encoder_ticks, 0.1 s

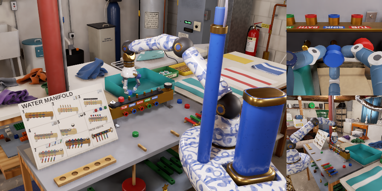R joints -26 48 17 60 -13 74 -42, 544 336 172, -1 0 -100, 11 99 0, 27, tips 0 -22 146, 18 10 146, -18 11 146. Torso joints 579. Base. Camera -983 645 856, 88 -23 -41, -24 -97 2
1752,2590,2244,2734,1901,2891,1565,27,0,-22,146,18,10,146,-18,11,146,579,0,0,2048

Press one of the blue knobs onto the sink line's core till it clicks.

1752,2593,2243,2740,1900,2882,1566,12,0,-3,136,-7,-4,130,6,-5,130,579,0,0,2048
